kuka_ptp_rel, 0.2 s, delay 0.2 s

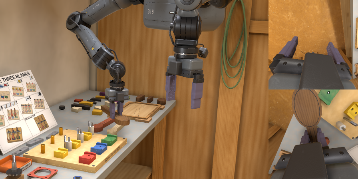R joints 43 56 -109 128 -49 -54 66, 142 -221 968, 0 0 -100, 98 -18 0, 25. L joints -35 111 16 133 -63 -1 142, 317 378 1194, 0 0 -100, 0 -100 0, 94. Torso joints 757. Base. Camera 1069 1159 1456, -58 -78 -22, -81 59 4

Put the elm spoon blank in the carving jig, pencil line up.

R: PTP_REL {A1 3.27, A2 -2.38, A3 1.33, A4 -0.93, A5 -5.51, A6 3.42, A7 -3.20}
R: GRIP(0.0)
